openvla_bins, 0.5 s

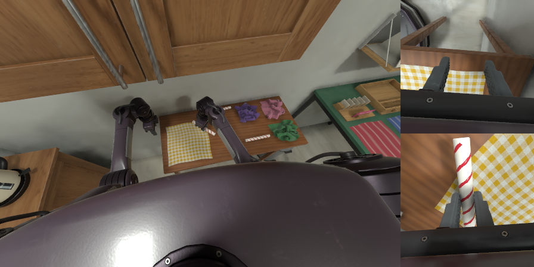R 23 -37 805, 0 45 89, -57 74 -37, 19. L -268 -25 782, 0 45 89, -20 -88 44, 50. Base. Head -12 63. Camera 1529, 0 -45 -89

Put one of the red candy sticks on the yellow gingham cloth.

88 135 125 128 99 69 37 128 128 128 128 128 128 116 128 128 128 128 128
